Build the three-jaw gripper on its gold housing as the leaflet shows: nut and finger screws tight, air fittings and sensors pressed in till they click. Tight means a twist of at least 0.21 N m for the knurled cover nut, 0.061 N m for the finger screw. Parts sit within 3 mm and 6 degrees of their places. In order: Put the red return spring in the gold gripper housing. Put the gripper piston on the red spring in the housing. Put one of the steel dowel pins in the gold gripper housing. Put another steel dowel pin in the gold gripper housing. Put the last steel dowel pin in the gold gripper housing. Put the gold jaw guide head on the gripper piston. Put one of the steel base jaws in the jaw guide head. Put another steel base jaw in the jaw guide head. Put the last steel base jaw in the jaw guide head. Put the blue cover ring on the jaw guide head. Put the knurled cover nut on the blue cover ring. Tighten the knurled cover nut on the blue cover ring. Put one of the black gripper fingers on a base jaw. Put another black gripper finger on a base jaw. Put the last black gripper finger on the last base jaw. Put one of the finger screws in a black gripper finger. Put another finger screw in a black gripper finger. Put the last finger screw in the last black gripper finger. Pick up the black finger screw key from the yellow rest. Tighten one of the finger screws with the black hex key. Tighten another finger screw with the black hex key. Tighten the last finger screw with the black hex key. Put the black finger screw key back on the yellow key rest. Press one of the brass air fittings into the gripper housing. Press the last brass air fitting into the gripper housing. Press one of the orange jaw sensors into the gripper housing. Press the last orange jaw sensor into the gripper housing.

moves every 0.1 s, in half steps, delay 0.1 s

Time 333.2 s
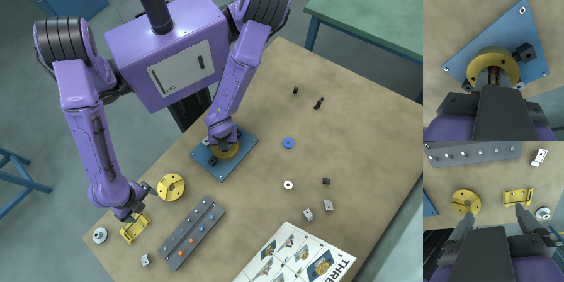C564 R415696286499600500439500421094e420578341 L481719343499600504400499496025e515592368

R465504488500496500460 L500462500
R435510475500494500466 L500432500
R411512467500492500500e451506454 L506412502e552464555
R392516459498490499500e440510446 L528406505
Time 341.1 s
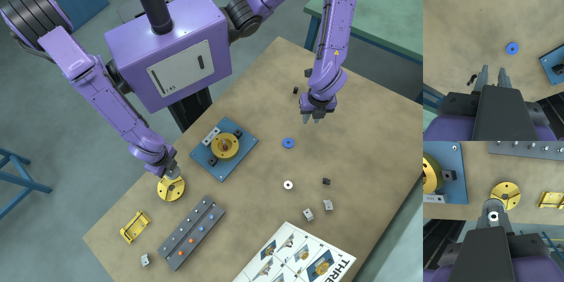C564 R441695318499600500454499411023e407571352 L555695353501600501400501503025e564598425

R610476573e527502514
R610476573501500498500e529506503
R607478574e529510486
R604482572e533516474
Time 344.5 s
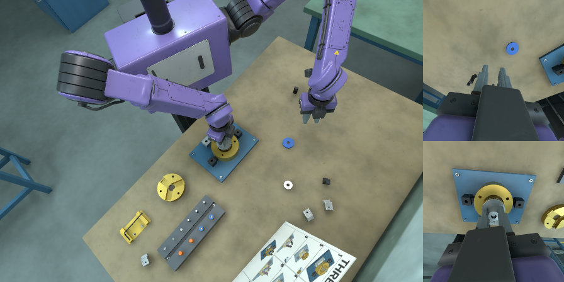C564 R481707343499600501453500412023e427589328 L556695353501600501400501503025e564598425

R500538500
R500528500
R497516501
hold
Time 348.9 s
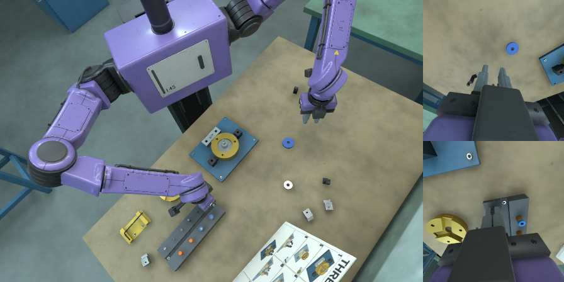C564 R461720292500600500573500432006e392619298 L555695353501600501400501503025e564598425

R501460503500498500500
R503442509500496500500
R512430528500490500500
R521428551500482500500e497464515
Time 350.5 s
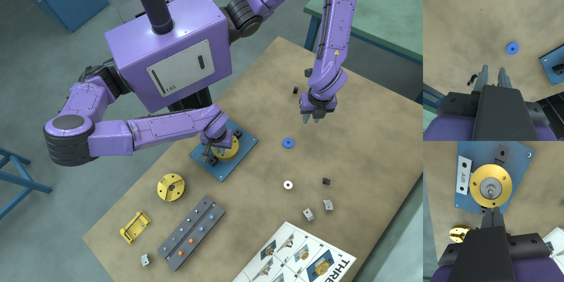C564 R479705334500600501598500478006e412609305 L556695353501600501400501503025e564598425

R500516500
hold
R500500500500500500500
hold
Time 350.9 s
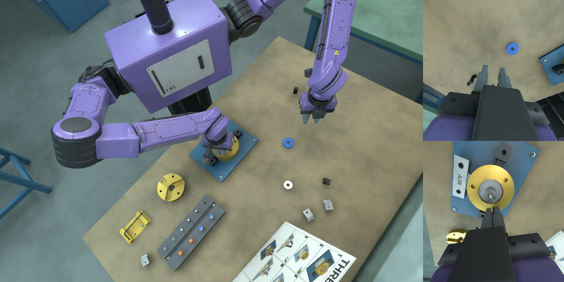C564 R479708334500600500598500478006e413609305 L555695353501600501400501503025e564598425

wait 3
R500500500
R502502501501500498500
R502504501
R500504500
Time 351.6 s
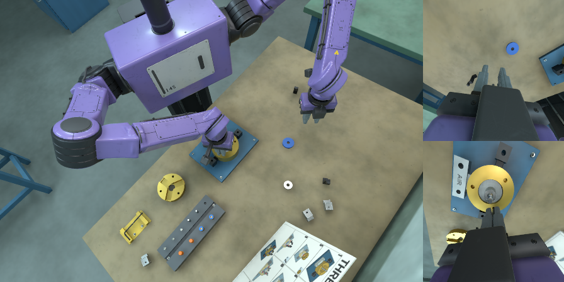C564 R479708334501600500598499478006e413610304 L555695353501600501400501503025e564598425

R500506500
R500508500
R500512500
R500512500e500514493
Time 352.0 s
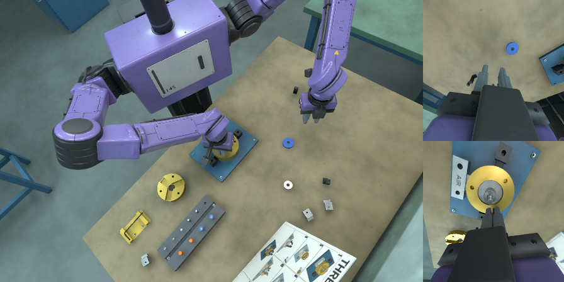C564 R479710334501600501598499478006e413610304 L555695353501600501400501503025e564598425

R500512500e500514493
R500512500e501508496
R498512499
R500512500
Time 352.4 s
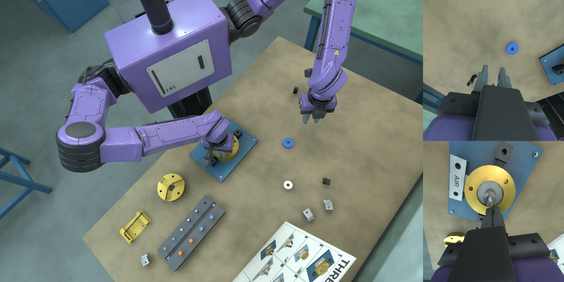C564 R479712334501600501598499478006e414612303 L555695353501600501400501503025e564598425

R500508500
hold
hold
hold
R500500500500500500520
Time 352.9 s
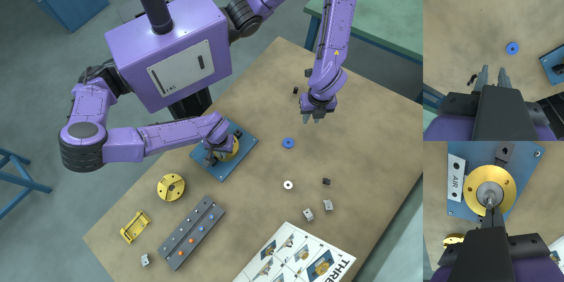C564 R479713334501600501598499478006e414613303 L555695353501600501400501503025e564598425

hold
hold
hold
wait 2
R500486500
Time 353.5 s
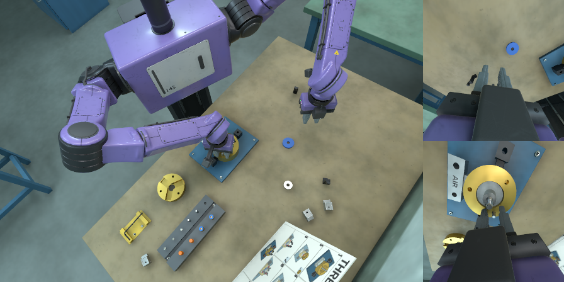C564 R479713334501600501598499478026e414613303 L555695353501600501400501503025e564598425

R498468499
R498440496
R492426487500498500500e459470503
R478440458500494500500
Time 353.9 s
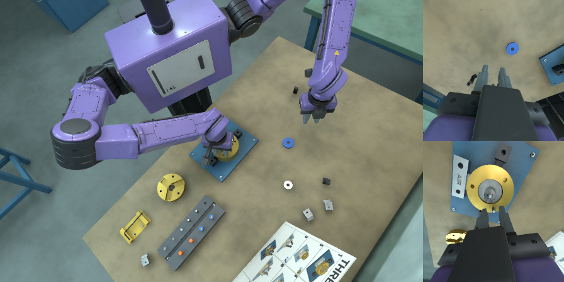C564 R479704333501600500598499479026e410608304 L556695353501600501400500503025e564598425

R461470427502488501500
R449500402502486501500
R445518394501484503500
R445526394499484502500e425540482
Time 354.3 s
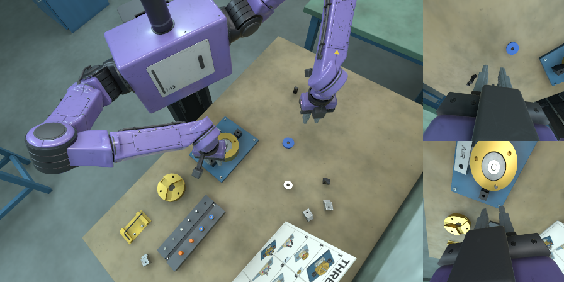C564 R471702318501600501599499486026e396611301 L555695353501600501400501503025e564598425

R445526394499484502500e431542487
R445526394497484501500e434542491
R445528394497484501500e443538495
R447534400497484501500e452538496
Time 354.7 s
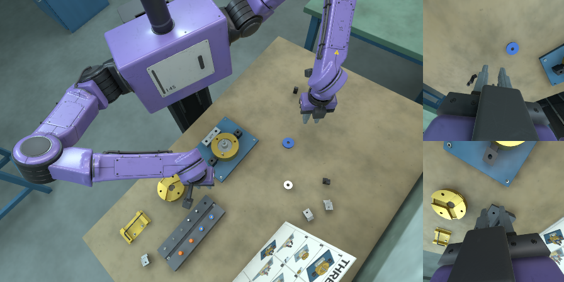C564 R461706299501600501600499497026e384618299 L555695353501600501400500503025e564598425

R452540411499486502500e465540495
R467548436499490502500
R480554462
R493552483
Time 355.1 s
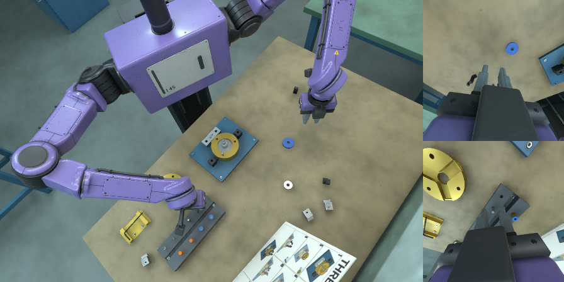C564 R454715286500600501600500504026e379625298 L555695353501600501400501503025e564598425

R497542493
R500526500
hold
hold
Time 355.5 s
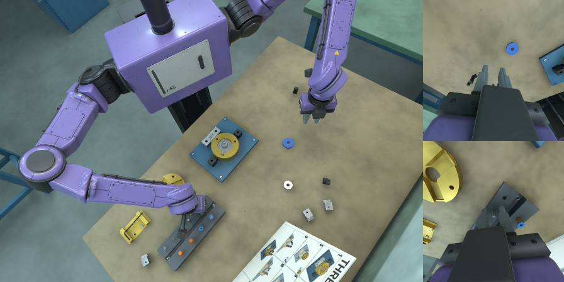C564 R454720285499600500600500504026e381627297 L555695353501600501400501503025e564598425

hold
hold
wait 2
R500500500500498500474
hold
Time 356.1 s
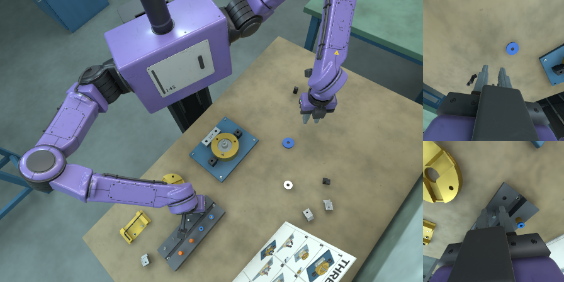C564 R454720285500600500600500504024e380627297 L555695353501600501400501503025e564598425

hold
hold
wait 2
R500492500
R500480500
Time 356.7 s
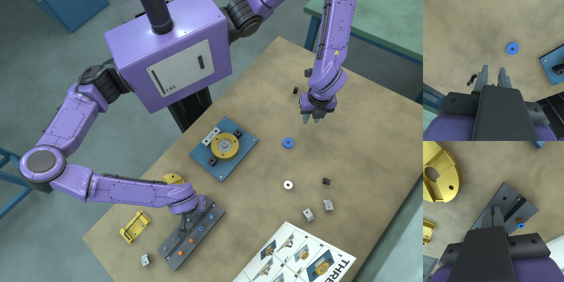C564 R454720285500600500600500505007e380627297 L555695353501600501400501503025e564598425

R502460504
R504442512e487476508
R509432533500496500500
R515432556500494500500
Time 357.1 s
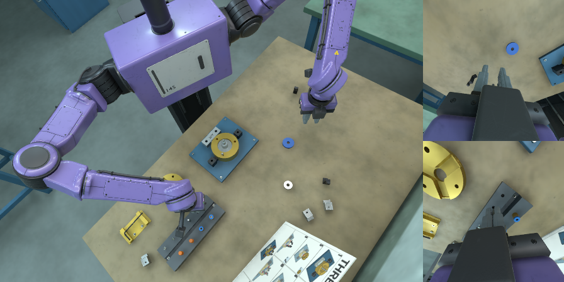C564 R455713287500600500600500505006e379624298 L555695353501600501400501503025e564598425

R524444585500490500500
R531456606500488500500
R536468617502486501500e537468503
R535472622502486501500e547470503
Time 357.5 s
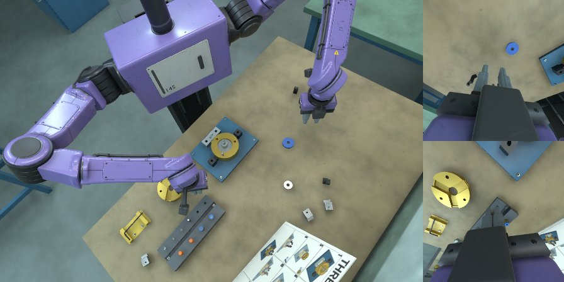C564 R460702305500600499599500512006e382616300 L555695353501600501400501503025e564598425

R535474622502486501500e553468505
R534476620500486500500e562466509
R534476620501486498500e570466514
R535476622501486498500e575468515
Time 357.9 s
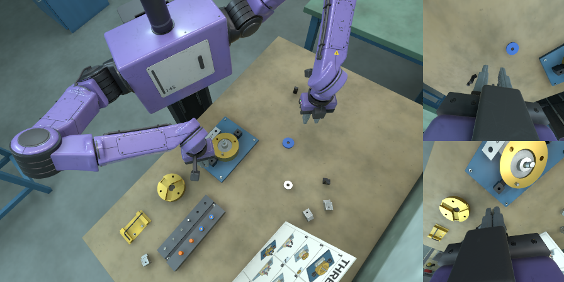C564 R466698326500600499598500520006e393610302 L555695353501600501400501503025e564598425

R536484617501486498500e580472518
R532496609502486501500e584482519
R526518589503490499500
R521536565503492499500
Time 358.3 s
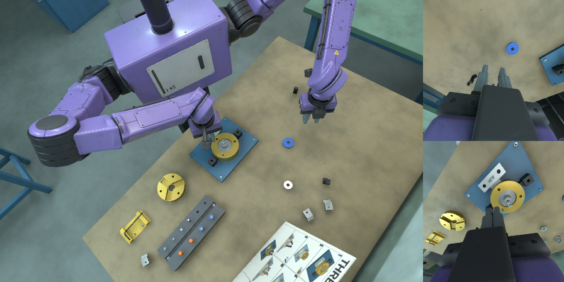C564 R471696344500600499596501528006e404606305 L555695353501600501400501503025e564598425

R513552538
R505556518
R501546506
R500532500
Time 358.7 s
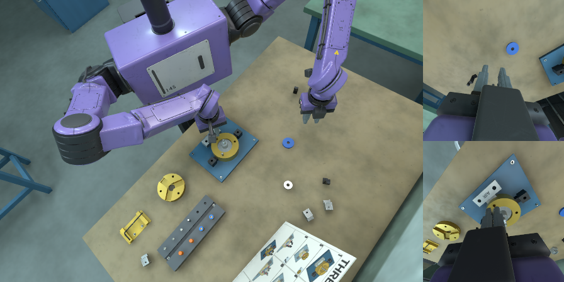C564 R473705351500600500595500530006e415608306 L556695353501600501400501503025e564598425

hold
R500506500
hold
hold
hold
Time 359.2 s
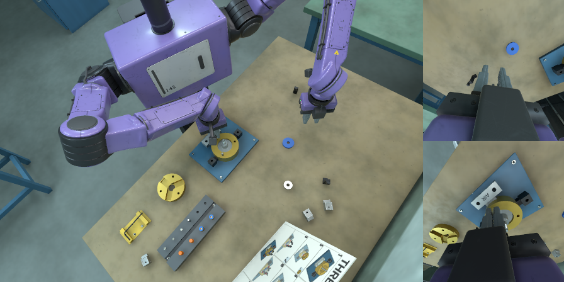C564 R473708351500600500595500530006e417610306 L555695353501600501400501503025e564598425

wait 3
R502500501502500501500
R502502501
R502504501
R500506500
R500508500
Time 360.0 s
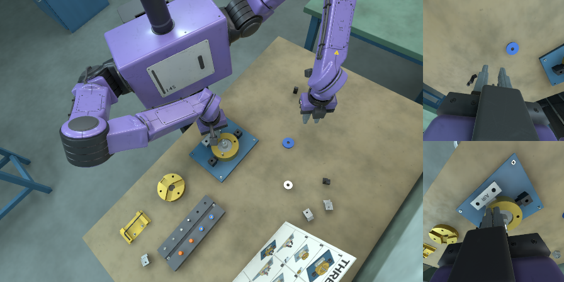C564 R473709351499600501595500530006e417611305 L555695353501600501400501503025e564598425

R500510500
R500512500e502514494
R500512500e502514494
R500512500
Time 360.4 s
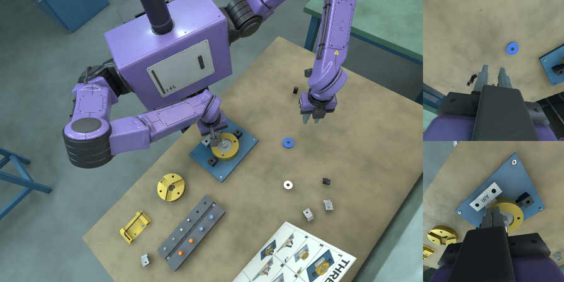C564 R473711351499600501595500530006e418613305 L555695353501600501400501503025e564598425

R500512500
R500512500
R500510500
hold
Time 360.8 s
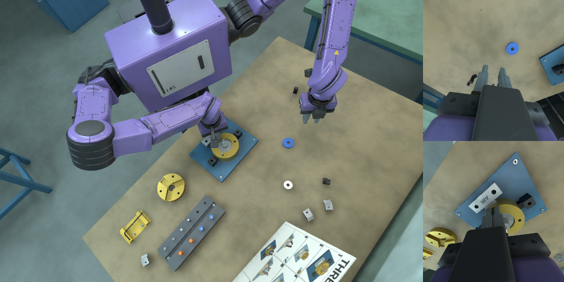C564 R473713351499600501595500530006e419614305 L555695353501600501400501503025e564598425

hold
hold
R500500500500500500520
hold
hold
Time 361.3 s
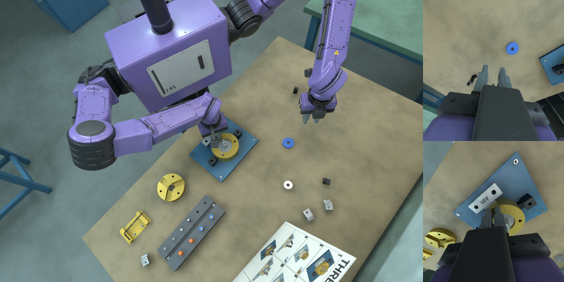C564 R473713351499600501595500530024e419614305 L555695353501600501400501503025e564598425

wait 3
R498486499
R498466499
R497438498500502500500
R495422489500504500500
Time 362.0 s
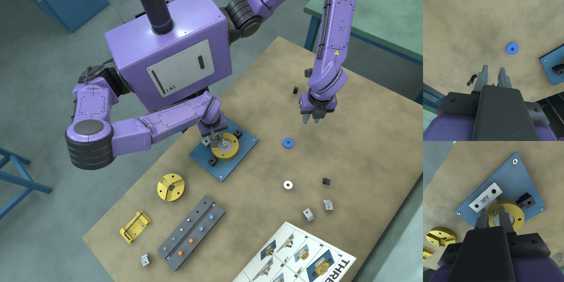C564 R473709350499600501595500530026e416611305 L556695353501600501400501503025e564598425

R484434460500518500500e435470496
R475458424500532500500
R464488397500542500500
R459508387500546500500
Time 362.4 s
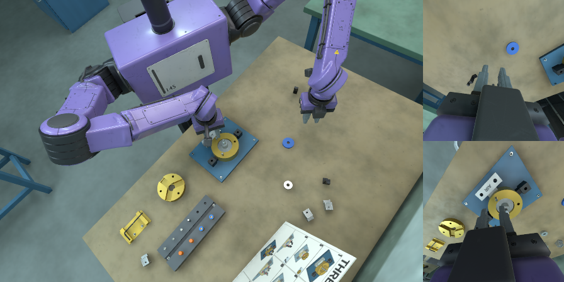C564 R470699342500600501598500518026e403606304 L556695353500600501400500503025e564598425

R459518384500546500500
R460522385500548500500e426520490
R460522385499548502500e432522492
R459522384499548502500e440522495
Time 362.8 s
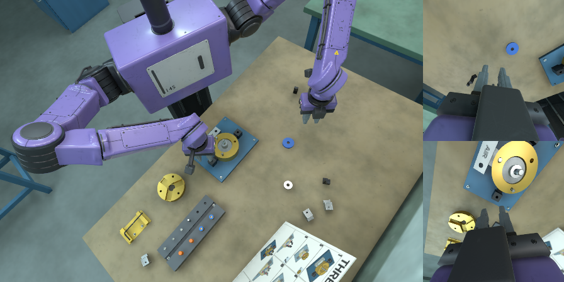C564 R464701324501600501600499492026e392608302 L555695353501600501400500503025e564598425

R457522383497548501500e450520499
R459520384497548501500e454520500
R459520384497548501500e461520500
R460522385499548502500e472520498
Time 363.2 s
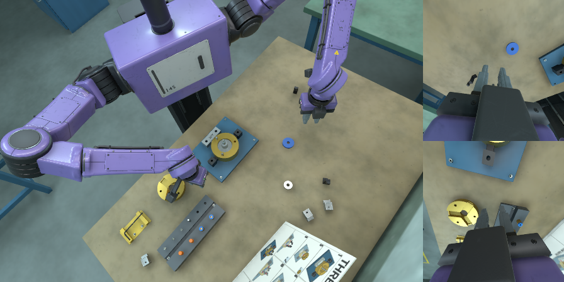C564 R456705301501600501592499460026e380613302 L555695353501600501400501503025e564598425

R461526391499546502500e481522496
R464534400499540502500
R473544426497530501500
R483554454497518501500
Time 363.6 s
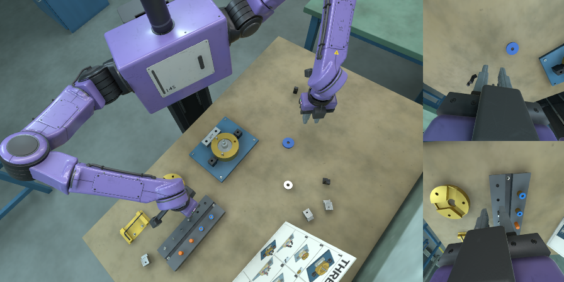C564 R449710282500600501577500437026e377618301 L555695353501600501400501503025e564598425

R495552479
R499544494
R501526498
hold
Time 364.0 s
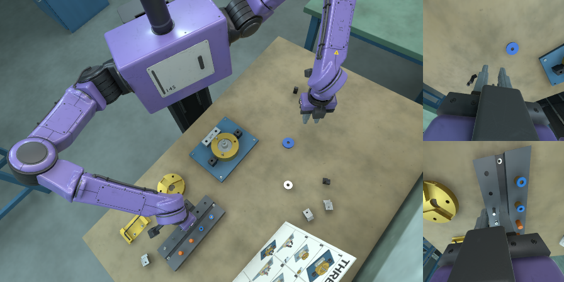C564 R448719278500600500574500433026e380621299 L555695353501600501400501503025e564598425

hold
hold
hold
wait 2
R500500500500502500474
